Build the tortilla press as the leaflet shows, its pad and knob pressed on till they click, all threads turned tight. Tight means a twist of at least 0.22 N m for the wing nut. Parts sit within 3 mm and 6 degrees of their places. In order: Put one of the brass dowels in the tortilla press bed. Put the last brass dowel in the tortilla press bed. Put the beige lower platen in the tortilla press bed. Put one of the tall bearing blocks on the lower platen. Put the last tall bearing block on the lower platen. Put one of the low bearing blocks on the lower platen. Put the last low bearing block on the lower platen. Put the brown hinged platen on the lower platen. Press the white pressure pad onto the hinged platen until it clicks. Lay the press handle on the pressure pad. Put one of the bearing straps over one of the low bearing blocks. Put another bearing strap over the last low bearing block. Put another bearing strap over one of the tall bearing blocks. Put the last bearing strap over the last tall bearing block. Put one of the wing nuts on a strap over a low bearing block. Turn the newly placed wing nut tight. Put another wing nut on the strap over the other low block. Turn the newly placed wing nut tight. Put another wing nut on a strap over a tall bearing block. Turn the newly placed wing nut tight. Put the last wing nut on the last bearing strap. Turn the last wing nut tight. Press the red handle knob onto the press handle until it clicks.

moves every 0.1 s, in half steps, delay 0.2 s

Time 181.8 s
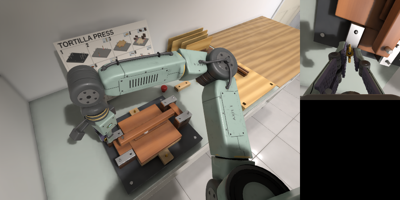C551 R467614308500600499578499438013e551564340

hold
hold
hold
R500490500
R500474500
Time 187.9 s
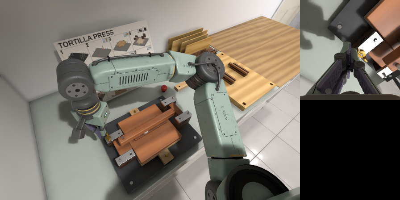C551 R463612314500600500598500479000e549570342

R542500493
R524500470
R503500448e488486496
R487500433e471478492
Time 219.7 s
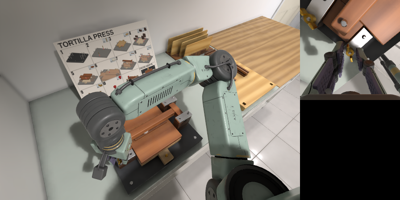C551 R480614289500600500597500476024e553566341

hold
hold
R500502500
hold
hold
hold
R500500500500500500476
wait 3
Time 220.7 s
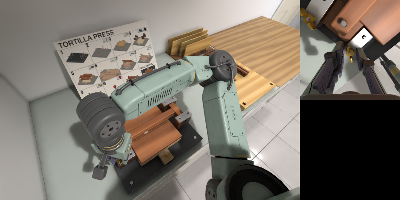C551 R480615289500600500597500476023e553566341

hold
hold
hold
hold
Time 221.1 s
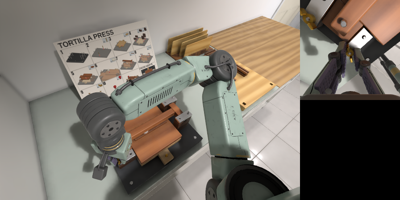C551 R480615289500600500597499476014e553566341

R500500500500510500500
R500500500500530500500
R500500500502534501500
R500500500502522501500
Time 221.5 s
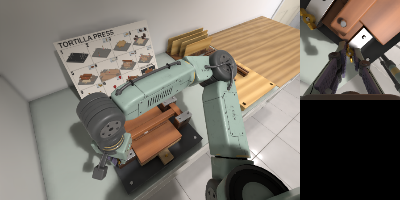C551 R480615289500600500596499472013e553565340

hold
R500500500500504500500
hold
hold
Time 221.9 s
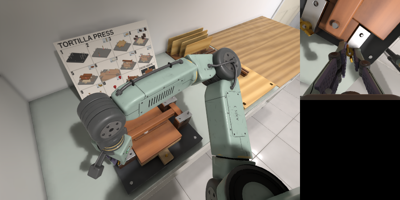C551 R480615289500600500592500461013e554564340

R500500500500504500511
hold
hold
hold
R500500500500500500500
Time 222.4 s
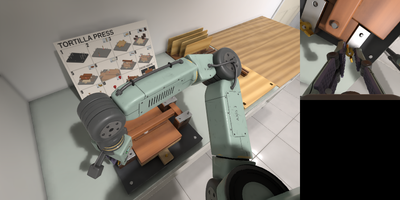C551 R480615289500600500591500460024e554564339

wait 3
R500482500
R502462501
R508440512500498500500
R521430528500496500500
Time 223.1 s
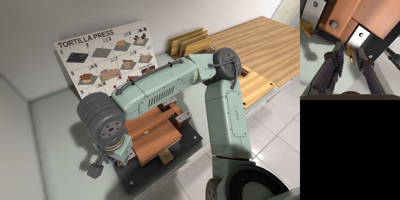C551 R480612289500600500591500460024e554562339

R544442551500496500500
R562466573501494498500
R572484586501492498500
R574496590498492499503e602528492
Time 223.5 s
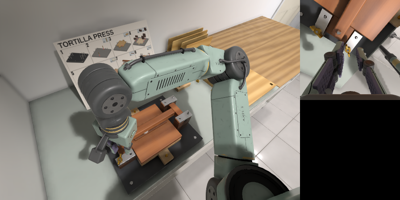C551 R486599297499600500593500462024e565564339

R577502590498490499500e608512474
R575502589501490498503e600506468
R575500591501490498500e595500458
R575500589501490498500e582500458
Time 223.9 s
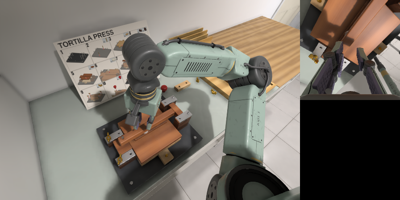C551 R502598317500600499595500469028e588569335

R575500589503490500500e571500457
R574500590503490500503e562498458
R575502591501488498500e553486453
R574500590501488498500e543492463
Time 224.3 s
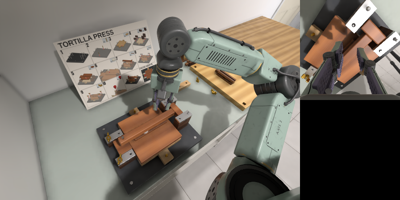C551 R519598336499600499597500476029e604569326

R573500587501488498500e531500474
R574500590501488498500e524496476
R574500590503490500500e517498483
R571500588503490500500e510512498
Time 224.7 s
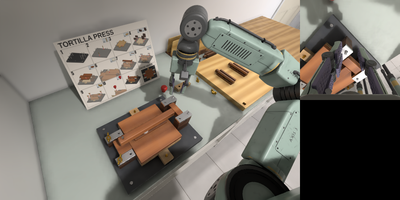C551 R535598356500600499599500485031e612568319

R574502590501488498500e503504500
R575502591501490498500e497490497
R575500591503490500500e492492504
R572504589503490500500e487502513
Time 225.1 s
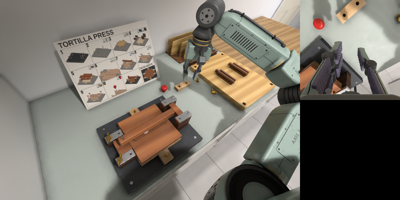C551 R551598376500600499600500493031e613569319

R567520585501492498500
R560538579501492498500
R546564560503492500500
R528580538504494498500
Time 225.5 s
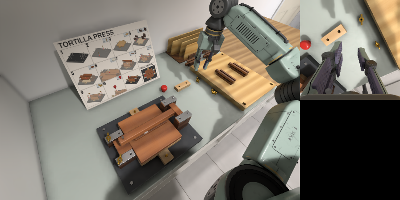C551 R567601394499600499600501500031e610572323

R514578521503496497500e513534503
R504566511501496498500e511524499
R502550504
R500536503
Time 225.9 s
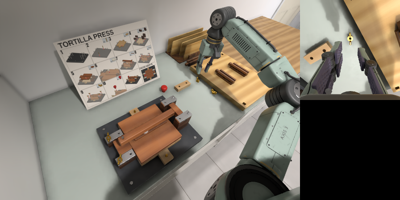C551 R573618402500600500600500504031e612579324

R499518502
hold
hold
hold
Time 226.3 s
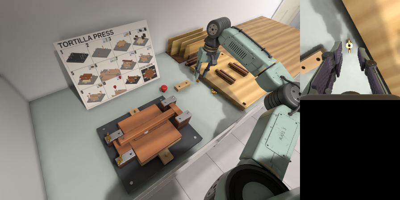C551 R573623402500600500600500505031e613582324

R500512500500496500500
R499524502500494500500
R500532503
R499532502
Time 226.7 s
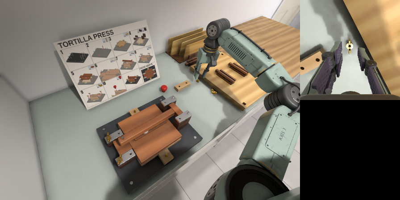C551 R573625402500600500600500507031e614584324

R500526500
R500516500
R500508500
hold
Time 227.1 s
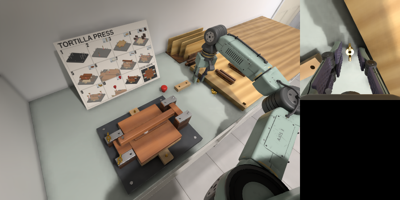C551 R573631403500600500600500507031e614587324

hold
R500500500500500500469
hold
hold
hold
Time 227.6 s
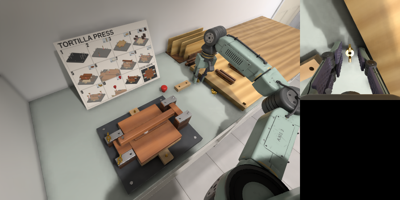C551 R573631403500600500600500507029e615587324

hold
hold
hold
hold
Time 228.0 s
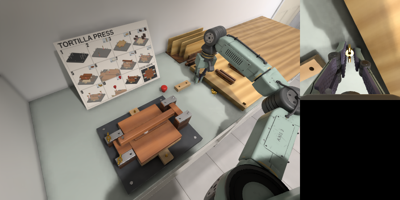C551 R573631403500600500600500507014e615587324

hold
hold
hold
hold
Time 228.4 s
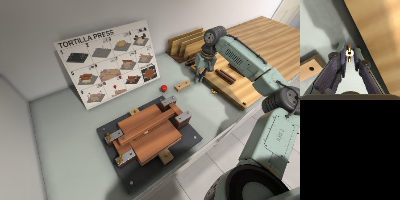C551 R573631403500600500600500507013e615587324

R500482500
R498462499e495474496
R497436495
R493412492
R487398484
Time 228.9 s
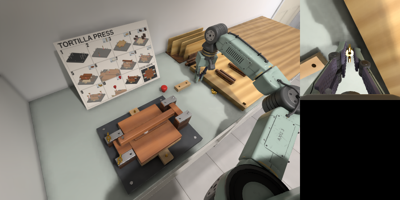C551 R572626402500600500600500507013e613582324

R477392474e480446496
R466394460e482442491
R456400446e486446486
R447418435e491452482
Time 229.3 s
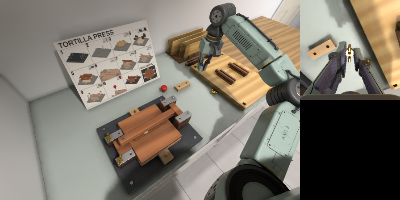C551 R569604398500600500600500507013e610571323

R439440425e497464482
R428464417499502502500e502472481
R423484410e504480483
R423496407e504484485
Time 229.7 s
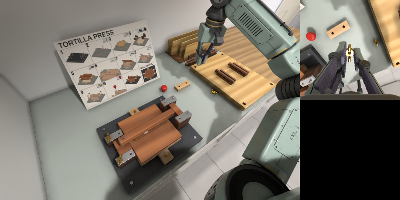C551 R556587383501600501600499507013e609563319

R425502409e499486492
R427502413e494484495
R433504420e490484497
R443510431e491488498
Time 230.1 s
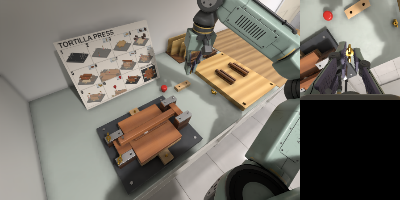C551 R540586363501600501600499507013e609559316

R456516446
R472520467
R485522483
R494516495
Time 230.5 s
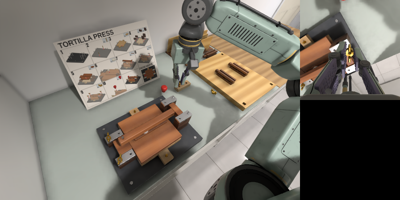C551 R529588349500600501600500507013e607557316

hold
hold
hold
R502512501500502500500
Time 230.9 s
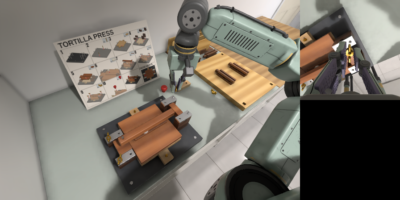C551 R528591348500600500600500507013e608558316

R502524501
R500534500
R500536500
R500528500
